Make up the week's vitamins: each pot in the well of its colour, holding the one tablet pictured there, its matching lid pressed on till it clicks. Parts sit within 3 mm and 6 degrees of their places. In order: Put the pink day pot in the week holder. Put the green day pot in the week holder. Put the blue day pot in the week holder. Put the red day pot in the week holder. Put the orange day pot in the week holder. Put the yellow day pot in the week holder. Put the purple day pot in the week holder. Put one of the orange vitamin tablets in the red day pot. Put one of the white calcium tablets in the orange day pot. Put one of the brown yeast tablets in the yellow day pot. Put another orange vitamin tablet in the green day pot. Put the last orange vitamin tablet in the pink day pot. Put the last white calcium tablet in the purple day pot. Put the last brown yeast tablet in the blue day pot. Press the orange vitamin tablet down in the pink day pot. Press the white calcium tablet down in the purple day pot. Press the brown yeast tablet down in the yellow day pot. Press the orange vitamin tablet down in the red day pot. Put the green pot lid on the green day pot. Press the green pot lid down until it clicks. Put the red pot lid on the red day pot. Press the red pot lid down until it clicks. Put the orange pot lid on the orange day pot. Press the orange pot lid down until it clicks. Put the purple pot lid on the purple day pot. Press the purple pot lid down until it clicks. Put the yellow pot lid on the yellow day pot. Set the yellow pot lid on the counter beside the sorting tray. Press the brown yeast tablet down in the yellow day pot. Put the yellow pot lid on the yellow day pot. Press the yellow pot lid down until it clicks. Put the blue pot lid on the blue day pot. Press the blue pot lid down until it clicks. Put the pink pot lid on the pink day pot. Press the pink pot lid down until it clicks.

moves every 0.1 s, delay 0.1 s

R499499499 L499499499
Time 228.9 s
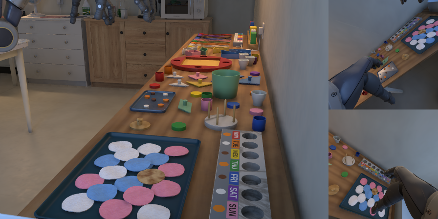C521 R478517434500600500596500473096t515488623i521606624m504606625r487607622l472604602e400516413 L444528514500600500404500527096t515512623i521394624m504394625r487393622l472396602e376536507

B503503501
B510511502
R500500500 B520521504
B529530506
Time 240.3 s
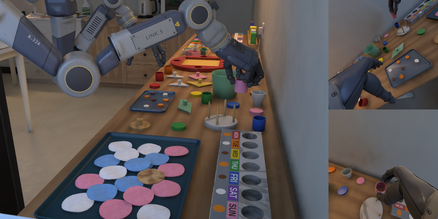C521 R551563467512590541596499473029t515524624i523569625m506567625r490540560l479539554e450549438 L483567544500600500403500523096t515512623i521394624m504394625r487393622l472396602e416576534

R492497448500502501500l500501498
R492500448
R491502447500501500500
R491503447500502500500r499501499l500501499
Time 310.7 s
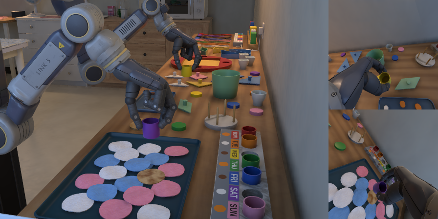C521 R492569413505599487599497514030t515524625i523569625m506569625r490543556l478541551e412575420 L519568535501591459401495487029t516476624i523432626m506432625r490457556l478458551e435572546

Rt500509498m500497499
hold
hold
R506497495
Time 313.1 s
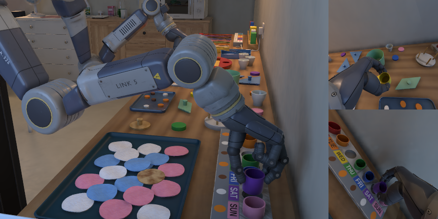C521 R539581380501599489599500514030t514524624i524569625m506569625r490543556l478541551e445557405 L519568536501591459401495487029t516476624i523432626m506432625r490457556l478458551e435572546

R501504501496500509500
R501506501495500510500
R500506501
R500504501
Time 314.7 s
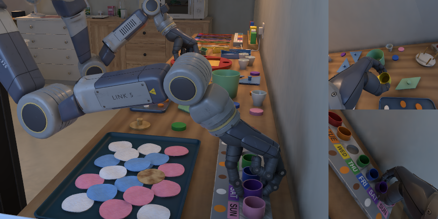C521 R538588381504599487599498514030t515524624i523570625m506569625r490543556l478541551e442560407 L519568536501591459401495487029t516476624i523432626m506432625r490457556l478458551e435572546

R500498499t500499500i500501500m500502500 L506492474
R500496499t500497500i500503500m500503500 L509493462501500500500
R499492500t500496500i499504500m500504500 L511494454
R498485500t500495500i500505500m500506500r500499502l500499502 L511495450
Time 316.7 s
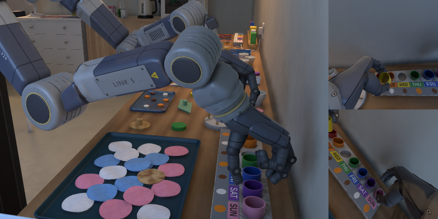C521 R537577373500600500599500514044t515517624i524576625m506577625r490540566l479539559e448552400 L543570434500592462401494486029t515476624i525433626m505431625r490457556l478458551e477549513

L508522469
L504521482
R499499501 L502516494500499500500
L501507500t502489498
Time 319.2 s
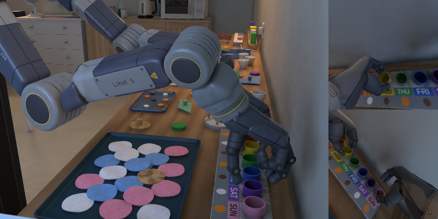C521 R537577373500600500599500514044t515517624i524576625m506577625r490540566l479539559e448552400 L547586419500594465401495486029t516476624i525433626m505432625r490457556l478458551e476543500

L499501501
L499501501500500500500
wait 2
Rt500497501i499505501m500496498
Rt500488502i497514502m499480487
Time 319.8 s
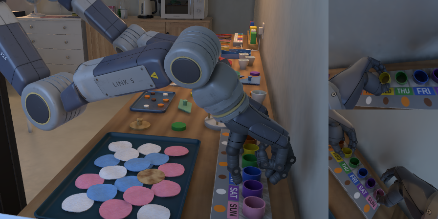C521 R537577373500600500599500514044t515517624i524576625m506577625r490540566l479539559e448552400 L547587419502594465401497486029t516476624i525433625m505432625r490457556l478458551e476543500

Rt500479500i494523500m499472471
Rt501476498i494522497m500474459 Lt501488497i498507498m501502500
Rt501483497i495514496m501488466
Ri497506498m501496484
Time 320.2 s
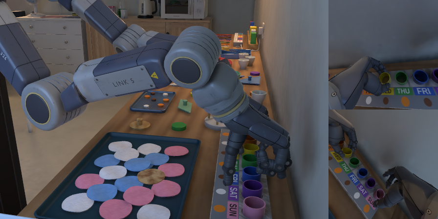C521 R537577373500600500599500514062t515496625i518600626m505547594r490540566l479539559e448552400 L547587419502594465401497486029t516476624i524433625m506432625r490457556l478458551e476543500

Rt500497499m500499494
Rm500500496
hold
hold
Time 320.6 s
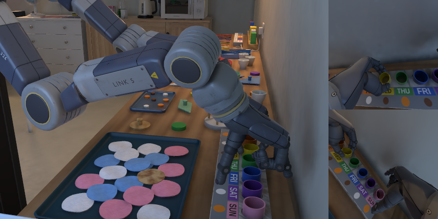C521 R537577373500600500599500514072t515488623i515606624m506543576r490540566l479539559e448552400 L547587419502594465401497486029t516476624i524433625m506432625r490457556l478458551e476543500

hold
hold
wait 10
Rt500511502i500489502 L499500502t500491498i499505499m500502500
R499499503t500516501i500482498 L499499502t500497500i500502500m500501500
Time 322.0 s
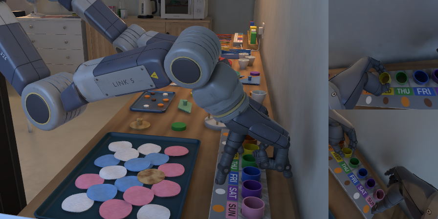C521 R537577373500600500599500514072t515488623i515606624m506544574r490540566l479539559e448552400 L547587419502594465401497486029t516476624i524433625m506432625r490457556l478458551e476543500

R497496510500497500500t500516497i500485496 L499498502t500501500i500499500m500499500
R493494521500494500500t500511492i500488487 L499495501t500502500i500498500m500498500
R489494533500492500500t501512484i501488485 L499486501t500503500i500496500m500496500
R487495543500492500500t501510486i501489489 L498477504500500500500t500504500i500495500m500495500
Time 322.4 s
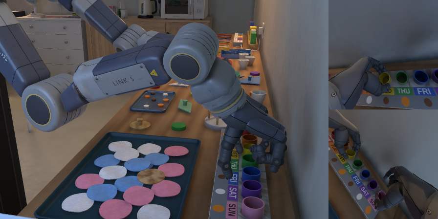C521 R536576377500600500598500519042t515507621i515585619m506544574r490540566l479539559e447554402 L547587419501594465401496486033t516478624i524431626m506430625r490457556l478458551e476543500

R485497548500492500500t501512490i501490495 L496475518502500500500t500504500i500493500m500494500r500500503l500501501
R485498550500492501500t501511497 L493479534504500500500r500501504l501502505
R485499551500492501500t500505499i500495500 L492485546504500500500r500504505l500501504
R485499551501493500500 L491490551504500500500r500502505l500501503
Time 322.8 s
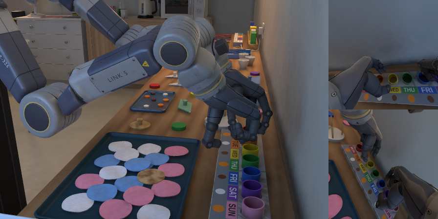C521 R530575398500600500595500531021t517521607i517571608m506544574r490540566l479539559e442560409 L546577427502595468401497486043t515482624i524424626m506424625r490457559l478460553e477545506

R484500550501493500500i500498500 L490492553503500501500r500500504l501502503e494517537
R484500550500493500500t500501500i500499500 L489493553503501501500r500499503e492515536
R485501550500493500500t500503500 L490493553504501500500r500500502l501501502e489514532
R485501550500493500500t500501499i500498499 L490493553504500500500r500500502e487513530
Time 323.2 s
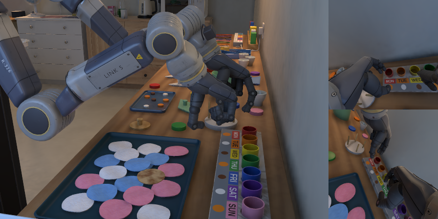C521 R524575417500600500592500540018t517523606i517568608m506544574r490540566l479539559e437565416 L543574447502596472401497485045t516483624i524423626m506423625r490459564l479462557e474553522

R484502549500493501500t501503499i501496498m500500498r500500498l500501498 L490494553503500501500r500500501l500499501
R484502549500493501500t500501500i500501500m500500501r499500500l501500500 L490495552503501501500
R485503549501493500500m500500501r500500501l500500501 L490495552503500501500l500499501
R485503550501493500500i499502501r500500501 L490494552503500500500
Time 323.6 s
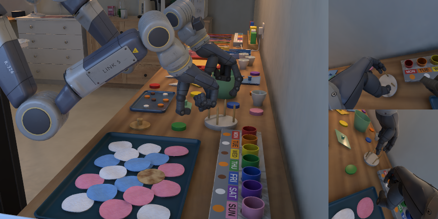C521 R517576442500600499586501551014t517526606i518566607m506543573r490540565l479539558e433568421 L538571474501597477401498486045t516483624i524423626m506423625r490459566l479461558e467559535

R484503549500494500500 L490494552503500500500
R485503548500494500500 L490494552503500501500e483506521
R485504549501493500500 L490494551503500501500e484504520
R485505549501493500500 L490495551503500500500e483504517
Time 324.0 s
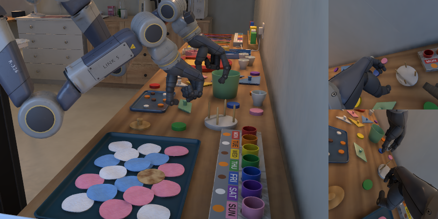C521 R511577465500600500581500559015t517526606i517568608m506543574r490540566l478539560e431569426 L534568498501598481401498486045t516483624i524423626m506423625r490459566l479461559e458564544

R484506548500493500500 L490495551503500500500
R484506548500493499500 L490494551503500500500
R485507548501492499500 L490494551504500500500
R485510547501492500500 L490495551504500500500
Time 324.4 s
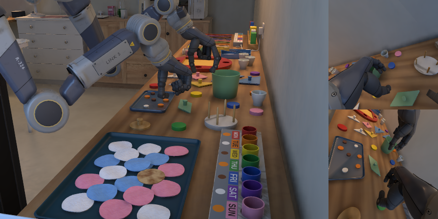C521 R504580487500600500574500568015t517526606i517568608m506543574r490540566l478539560e432568431 L530566521501599485401499486045t516483624i524423626m506423625r490459566l479461559e450566551

R485512545500492500500 L491495551503500501500
R487514541500492500500 L490495551503500501500
R490516530501493500500 L490495552503500500500e490496516
R494515517501494500500 L490495551503500500500
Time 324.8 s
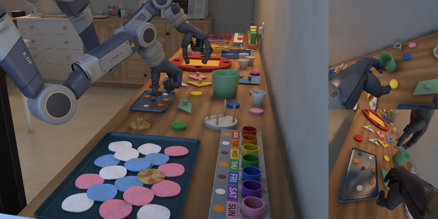C521 R499585505500600499566501576015t517526606i517568608m506543574r490540566l478539560e434566437 L527564542500599489401499486045t516483624i524423626m506423625r490459566l479461559e445566556

R496509507 L490495550504500500500
L490496550504500500500
L490496550504500500500
L491497547503500500500
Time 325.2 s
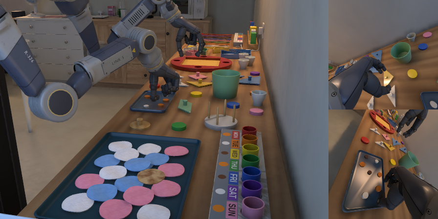C521 R497590513499600500560500580015t517526606i517568608m506543574r490540566l478539560e434566438 L523562568500600495401500486045t516483624i524423626m506423625r490459566l479461559e441564562

L493498537503500500500
L494500526504500500500
L496500513e496497506
hold
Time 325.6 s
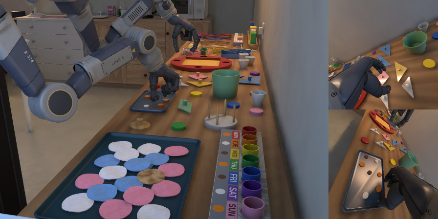C521 R497590513500600500560500580015t517526606i517568608m506543574r490540566l478539560e433566438 L520562586500600499401500486045t516483624i524423626m506423625r490459566l479461559e439562567

L499499499
hold
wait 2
L499499498
R499499499 L499498496
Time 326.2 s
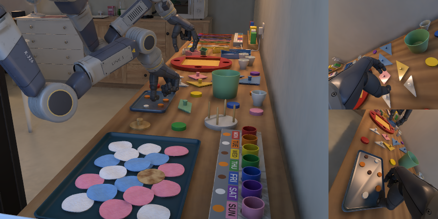C521 R497590512499600500560500580015t517526606i517568608m506543574r490540566l478539560e433566438 L520562587500600500401500486045t516483624i524423626m506423625r490459566l479461559e438562568

hold
hold
hold
R499508499
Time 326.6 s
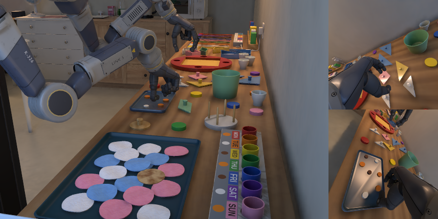C521 R497590512500600500560500580015t517526606i517568608m506543574r490540566l478539560e433566438 L520562586500600500401500486045t516483624i524423626m506423625r490459566l479461559e439562568

R499516499
R498515499
R498510499t501504500i501496500
R499506500t501505500i501495500
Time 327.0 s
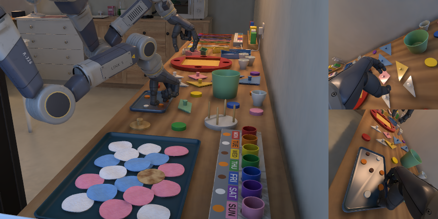C521 R497595512499600500560500580015t517526606i517568608m506543574r490540566l478539560e432567437 L520562586500600500401500486045t516483624i524423626m506423625r490459566l479461559e439562568

Ri501495500
R499500499i500495500
Rt500501500i500495500
Rt500498500i500499500
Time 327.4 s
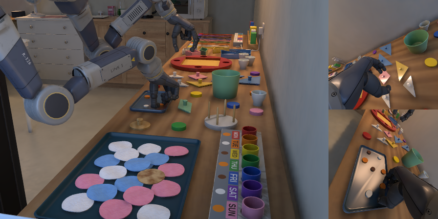C521 R497597512499600500560500580008t518530606i518563608m506543574r490540566l478539560e431567437 L520562586500600500401500486045t516483624i524423626m506423625r490459566l479461559e439562568

Rt500500499i501499498m500500498r500500498l501500499
Rm500500497r500500497l501500497
R499498500t500503499i500497499m500500497r500500497
R500491499t500502500m500500497r500500497l500500498
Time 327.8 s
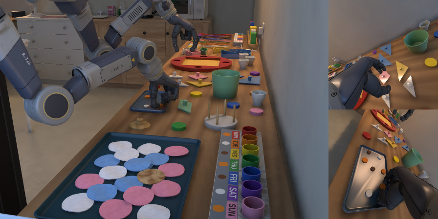C521 R497597512499600500560500580008t518530606i519561607m506543572r490540564l479539558e431568437 L520562586500600500401500486045t516483624i524423626m506423625r490459566l479461559e439562568

R501483497500501499500m500500497r500501498l500501498
R508476488500504499500r500501498
R517472478500505500500
R524474469500506501500
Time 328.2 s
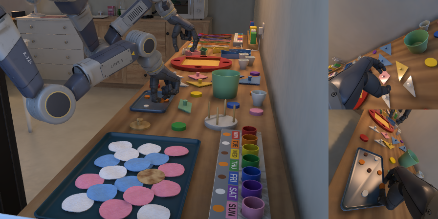C521 R499591510500600500562500578006t518531606i518561608m506544569r490541561l479540556e433567437 L520562586500600500401500486045t516483624i524423626m506423625r490459566l479461559e439562568

R528479464500507500500
R530484462500506500500
R531487461500506500500
R531490460500506500500
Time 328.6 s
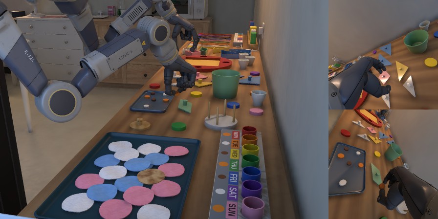C521 R511581495500600500570500572006t518531607i518561608m506543569r490541561l479540555e438564434 L520562586500600500401500486045t516483624i524423626m506423625r490459566l479461559e439562568

R531491460500506500500
R532493460500506500500
R532495460500506499500
R531497460499506499500
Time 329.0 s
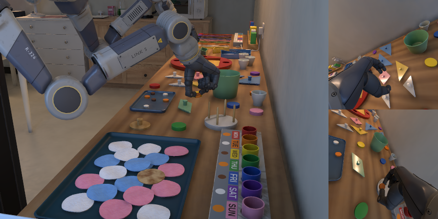C521 R526577477499600501576500565006t518531607i518561608m506543569r490541561l479540555e444560430 L520562586500600500401500486045t516483624i524423626m506423625r490459566l479461559e439562568

R531498460500507500500
R532500460500507500500
R531503460500506499500
R530507462500507499500
